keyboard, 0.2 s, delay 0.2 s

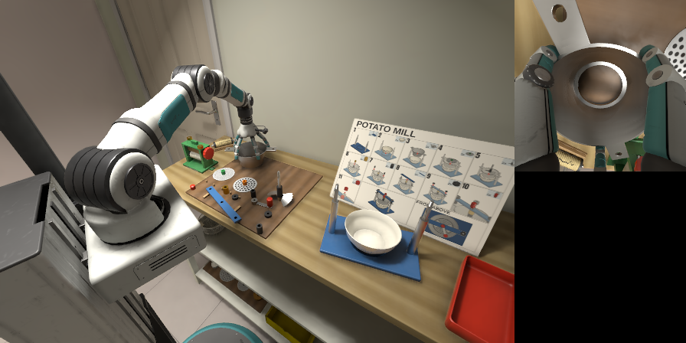R -91 564 1040, 0 100 0, -99 0 -13, 158, tips 0 -93 144, 88 -29 145, 54 74 145, -54 74 145, -88 -29 145. Base. Camera 1650, -5 56 83, 100 10 0

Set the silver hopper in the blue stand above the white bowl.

> a1 r3 w1 x4
